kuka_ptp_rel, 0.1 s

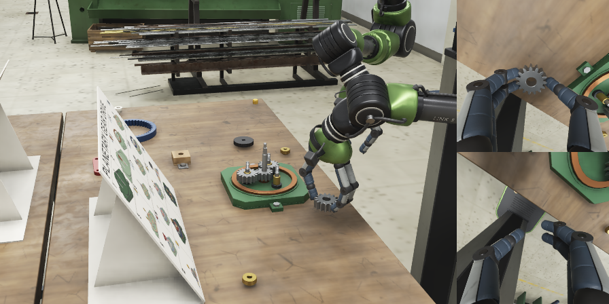R joints -41 -27 131 41 -99 101, 193 -29 114, 0 0 -100, 62 -78 0, 28, tips 0 -23 145, 12 22 147, -12 22 146. L joints -12 -28 124 28 -67 132, 317 122 69, 0 1 -100, 56 -83 0, 41, tips 0 29 145, 12 -29 147, -12 -29 146. Torso joints 761. Base. Camera 728 1075 622, -19 -89 -41, -98 21 0

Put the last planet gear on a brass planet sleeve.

R: GRIP(27.5)
L: PTP_REL {A1 -2.24, A2 3.13, A3 -1.34, A4 1.30, A5 -4.18, A6 -2.52}
L: GRIP(26.2)
